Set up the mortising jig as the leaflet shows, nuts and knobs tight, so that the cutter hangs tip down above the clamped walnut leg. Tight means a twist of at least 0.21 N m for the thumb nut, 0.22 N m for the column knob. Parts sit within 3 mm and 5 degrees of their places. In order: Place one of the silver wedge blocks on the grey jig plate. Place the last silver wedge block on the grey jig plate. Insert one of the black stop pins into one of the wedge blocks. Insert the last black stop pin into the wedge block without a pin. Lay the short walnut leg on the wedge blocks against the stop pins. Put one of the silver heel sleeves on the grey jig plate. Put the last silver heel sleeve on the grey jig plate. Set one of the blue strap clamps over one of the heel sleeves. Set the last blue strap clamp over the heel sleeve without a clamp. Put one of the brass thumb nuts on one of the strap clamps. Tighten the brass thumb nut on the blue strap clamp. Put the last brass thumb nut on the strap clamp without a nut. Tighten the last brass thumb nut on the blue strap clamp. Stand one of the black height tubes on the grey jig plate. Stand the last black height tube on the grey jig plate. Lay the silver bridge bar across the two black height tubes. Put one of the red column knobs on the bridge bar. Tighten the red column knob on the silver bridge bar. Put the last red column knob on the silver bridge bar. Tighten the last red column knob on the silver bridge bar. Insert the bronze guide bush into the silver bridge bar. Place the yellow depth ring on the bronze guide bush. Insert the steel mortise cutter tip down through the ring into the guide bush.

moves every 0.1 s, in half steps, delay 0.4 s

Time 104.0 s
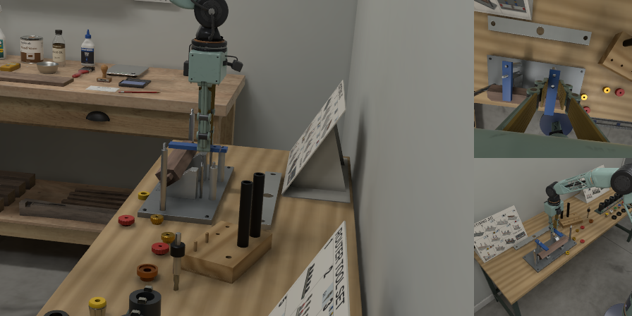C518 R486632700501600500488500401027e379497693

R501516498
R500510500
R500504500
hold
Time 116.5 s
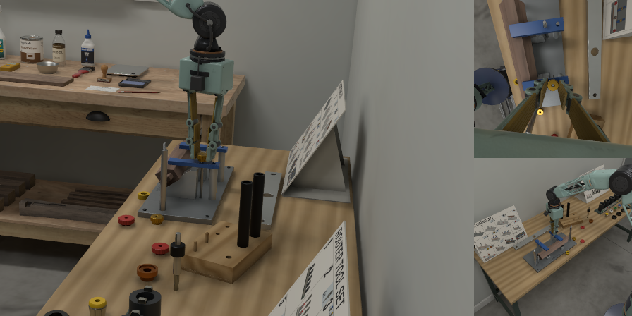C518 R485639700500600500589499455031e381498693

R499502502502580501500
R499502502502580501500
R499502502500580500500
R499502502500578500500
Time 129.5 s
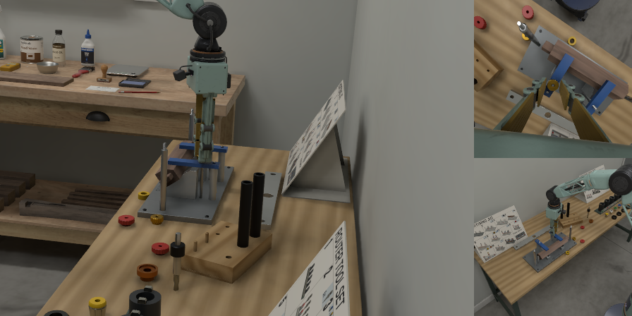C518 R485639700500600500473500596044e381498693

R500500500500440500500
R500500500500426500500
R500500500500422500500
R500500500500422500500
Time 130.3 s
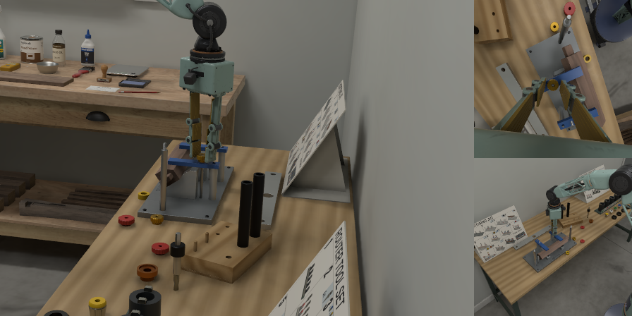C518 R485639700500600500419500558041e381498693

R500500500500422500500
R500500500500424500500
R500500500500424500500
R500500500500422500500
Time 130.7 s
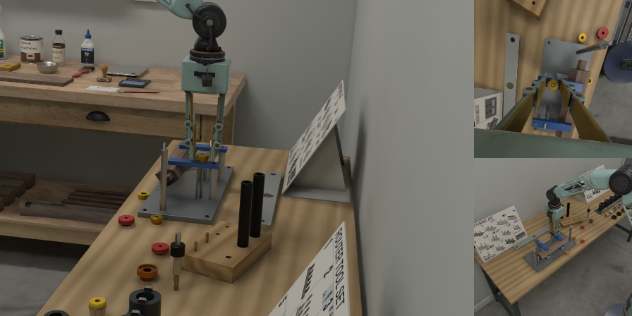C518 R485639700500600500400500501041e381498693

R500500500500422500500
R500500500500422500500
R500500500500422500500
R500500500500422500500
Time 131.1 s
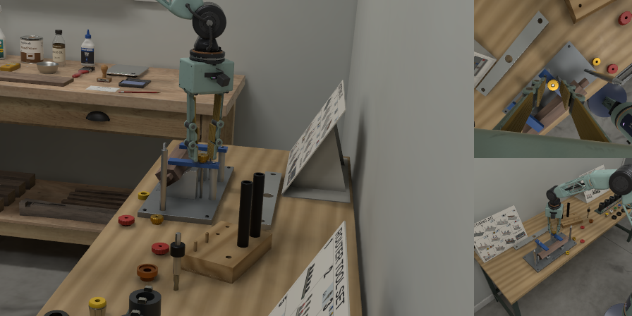C518 R485639700500600500417500444041e381498693

R500500500500422500500
R500500500498422499500
R500500500498422499500
R500500500500424500500
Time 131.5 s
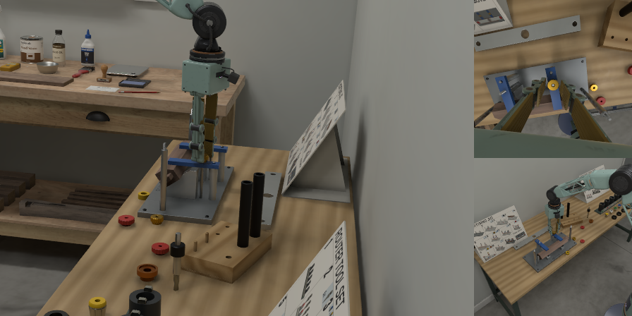C518 R485639700500600501464501407041e381498693

R500500500500424500500
R500500500500422500500
R500500500500422500500
R500502500500422500500
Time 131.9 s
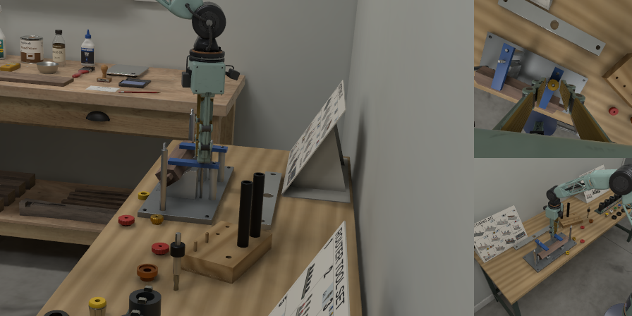C518 R485639700501600500517500401041e381498693

R500500500500422500500
R500500500498422499500
R500500500498422499500
R500500500500424500500
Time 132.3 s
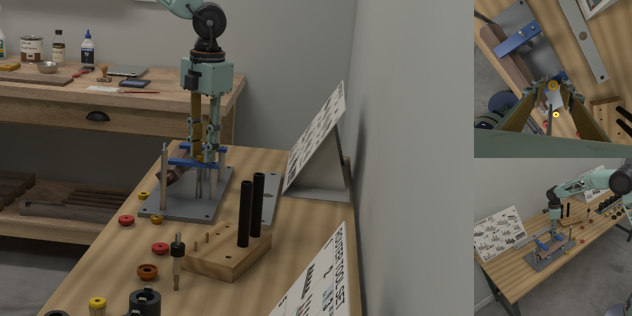C518 R485639700500600501570500428041e381498693

R500500500500424500500
R500500500500422500500
R500498500500422500500
R501500498500422500500
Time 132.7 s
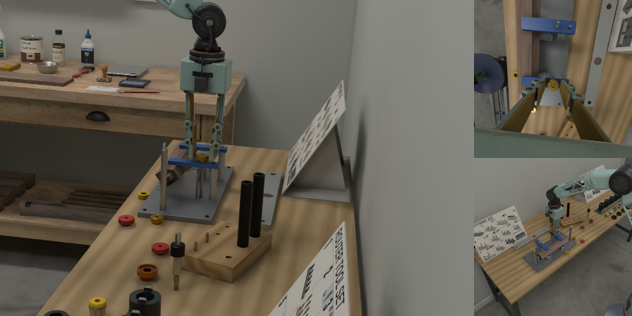C518 R485639700500600500598500481041e381498693

R498500499500422500500
R500500500500422500500
R500500500500422500500
R500502500500424500500
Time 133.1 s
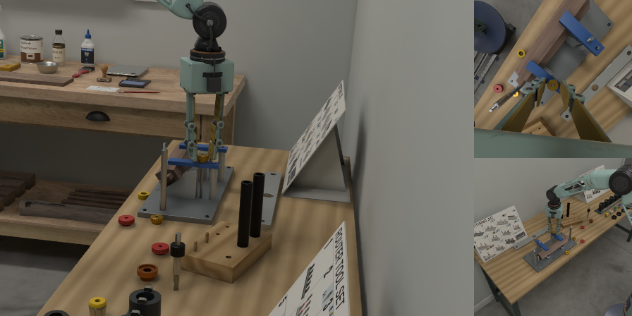C518 R485639700500600500588500547041e381498693

R500500500500434500500
R500500500500446500460
R500500500500466500500
hold
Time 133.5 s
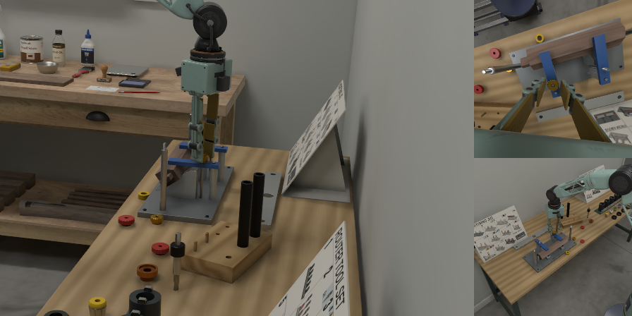C518 R485639700500600500545500589041e381498693

hold
hold
hold
hold
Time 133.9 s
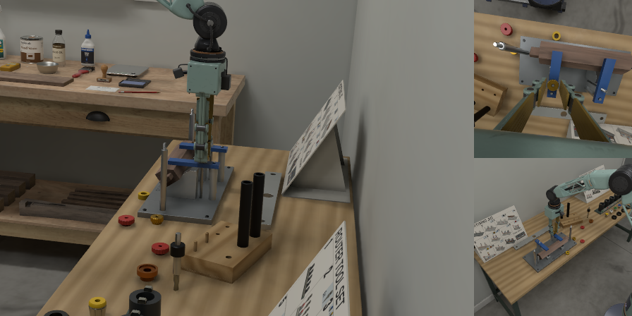C518 R485639700500600500512500599032e381499693

R500500500500514500500
R500500500500534500500
R500500500500554500500
R500500500500570500500
R500500500500576500500
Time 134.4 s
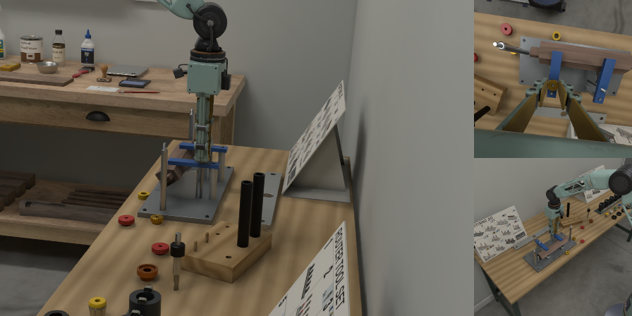C518 R485639700500600500514500599030e381499693

R500500500500576500500
R500500500500578500500
R500500500500578500500
R500500500500578500500
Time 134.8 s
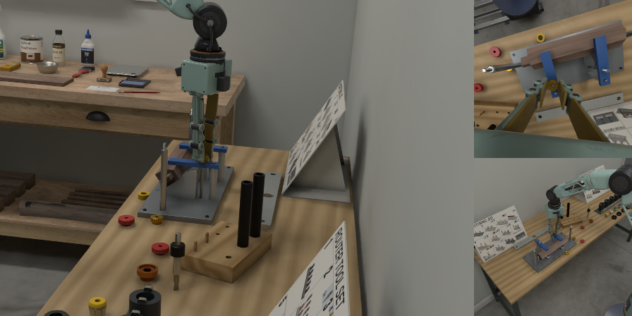C518 R485639700500600500556500583030e381499693

R500500500500578500500
R500500500500578500500
R500500500500578500500
R500500500500578500500
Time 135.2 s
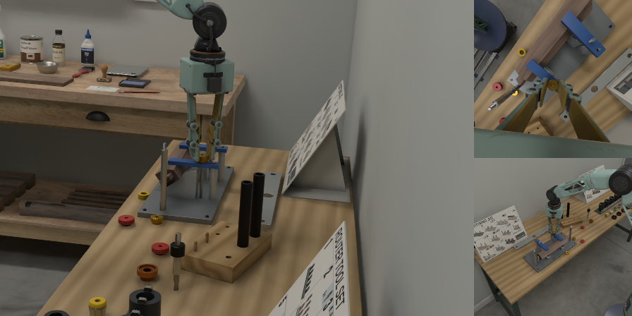C518 R485639700500600500590500543030e381498693

R500500500500578500500
R500500500500578500500
R498500499500578500500
R498500499500578500500
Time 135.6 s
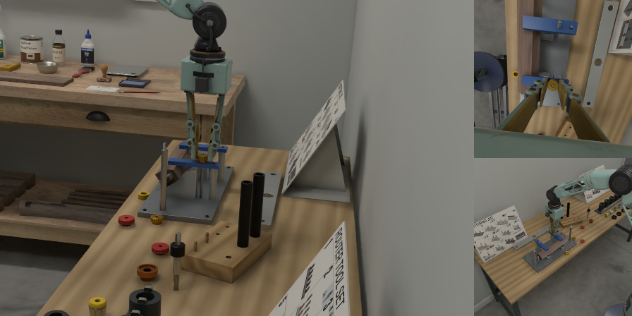C518 R485639700500600500597500476030e381498693

R500500500500578500500
R500500500500578500500
R500500500502578501500
R500500500502578501500
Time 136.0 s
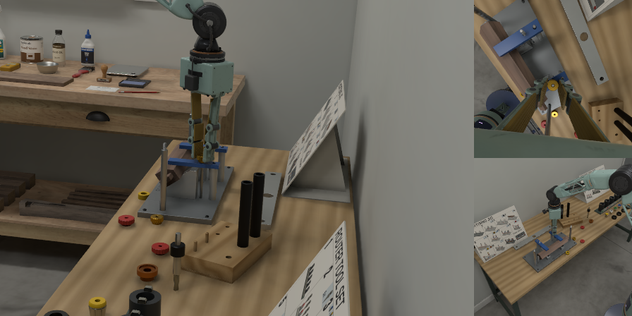C518 R485639700500600500566500425030e381498693

R500500500500578500500
R499500502500578500500
R499500502500578500500
R500500500500576500500
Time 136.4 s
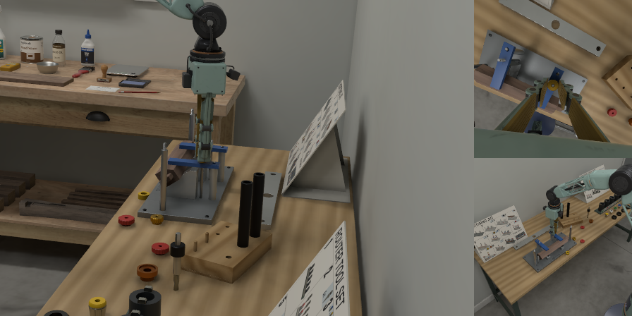C518 R485639700500600500512500401030e381498693

R498500499500576500500
R500500500500578500500
R499500502500578500500
R499500502501578498500
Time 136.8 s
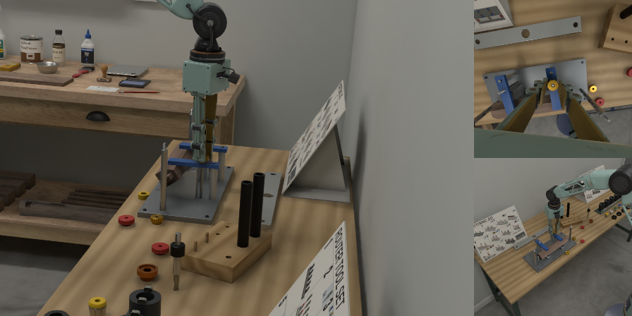C518 R485639700500600500453500412030e381498693

R500500500501578498500
R500500500500578500500
R500500500502578501500
R499500502502578501500
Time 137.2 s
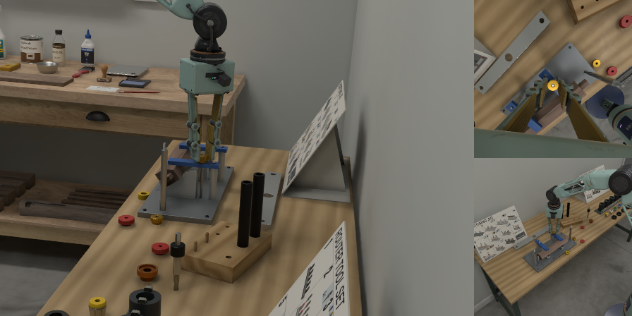C518 R485639700500600500411500454030e381499693

R499500502500578500500
R499500502500578500500
R500500500500578500500
R500500500501576498500
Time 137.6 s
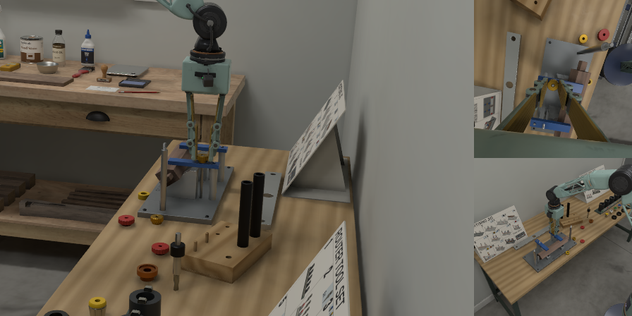C518 R485639700500600500401500513030e381499693

R500500500500578500500
R500500500500574500500
R500500500500560500500
R499500502501542498500
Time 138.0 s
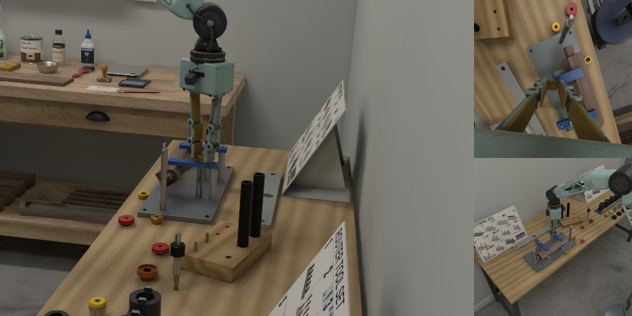C518 R485639700500600500426500567030e381499693

R500500500500520500500
hold
hold
R500500500500500500514
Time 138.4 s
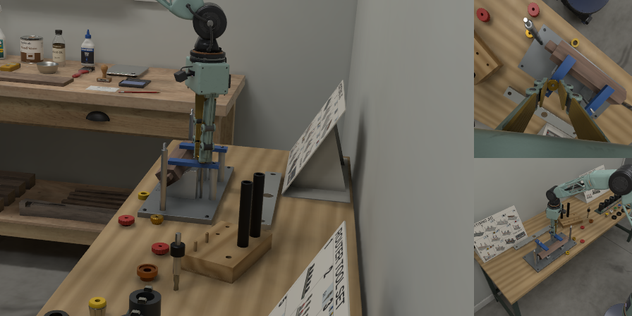C518 R485639700500600500465500594030e381499693

R500500500500500500511
hold
hold
R500500500500498500500
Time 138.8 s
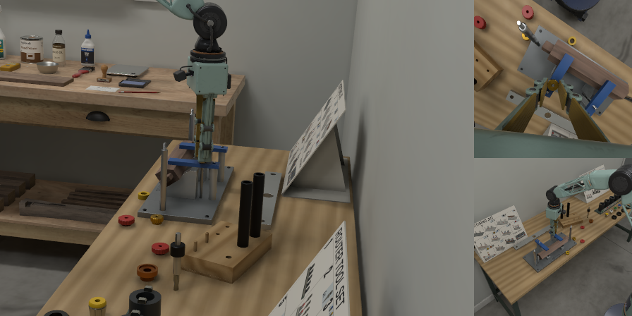C518 R485639700500600500473500596030e381499693

R500500500500484500500
R500500500500464500500
R500500500500444500500
R500500500500430500500
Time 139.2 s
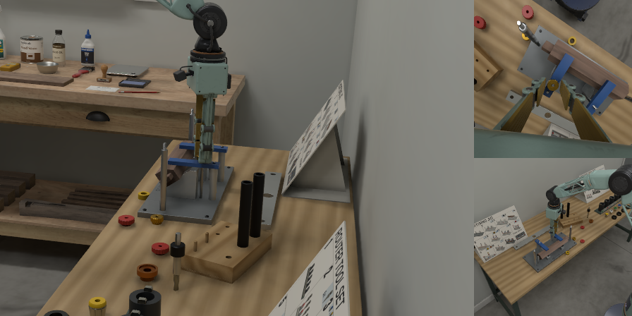C518 R485639700500600500473500596042e381499693

R500500500500424500500
R500500500500422500500
R500500500500422500500
R500500500500422500500
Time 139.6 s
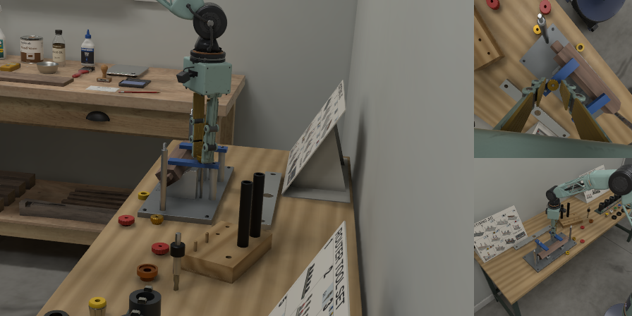C518 R485639700500600500449500586041e381499693

R500500500500422500500
R500500500500422500500
R500500500500422500500
R500500500500422500500
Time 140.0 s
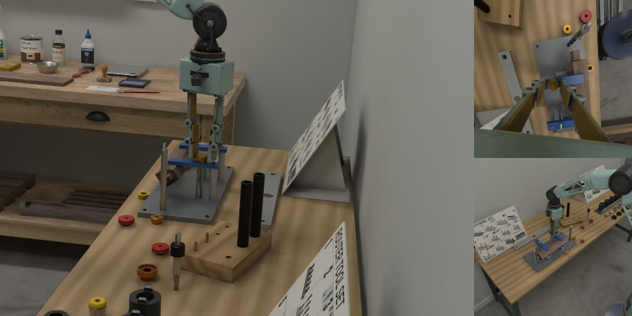C518 R485639700500600500406500535041e381499693

R500500500500422500500
R500500500500422500500
R500500500500422500500
R500500500500424500500
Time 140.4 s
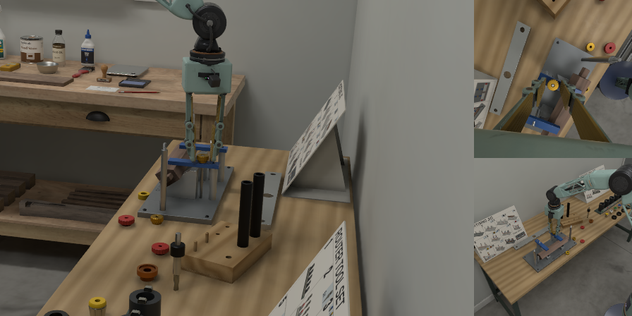C518 R485639700500600500403500476041e381498693

R500500500500424500500
R500500500500422500500
R500500500500422500500
R500500500500422500500
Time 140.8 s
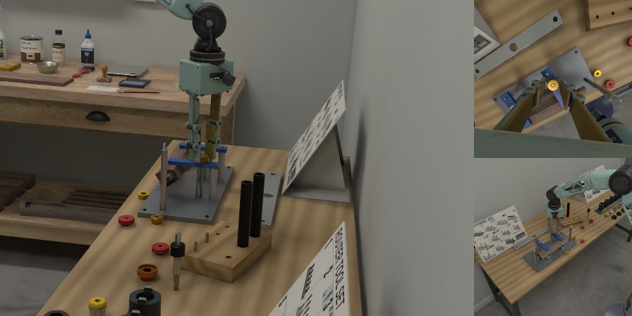C518 R485639700500600500434500425041e381498693

R500500500500422500500
R500500500500422500500
R500500500498422499500
R500500500498422499500
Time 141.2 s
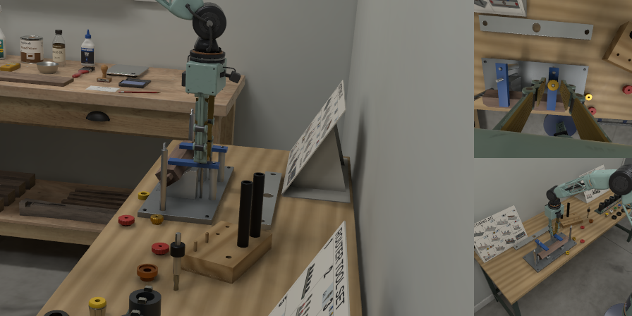C518 R485639700500600501489501401041e381498693

R500500500500422500500
R500500500500424500500
R498500499500424500500
R500500500500422500500
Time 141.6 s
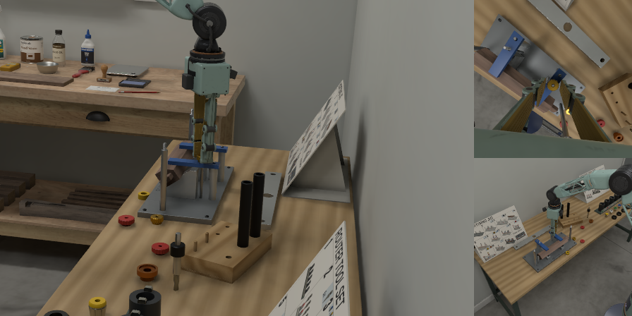C518 R485639700500600500548500412041e381498693

R500500500500422500500
R500500500500422500500
R500500500498422499500
R500502500498422499500
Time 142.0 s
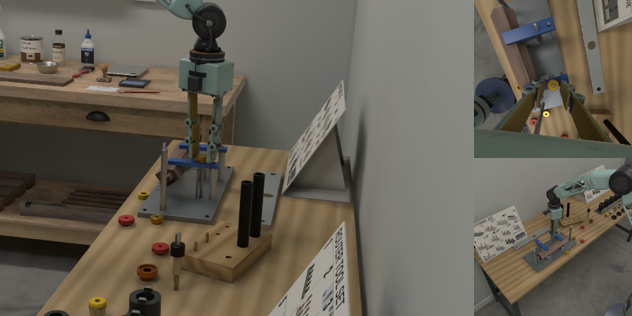C518 R485639700500600500589500455041e381498693

R499500502500424500500
R500500500500424500500
R500500500500422500500
R500498500500422500500
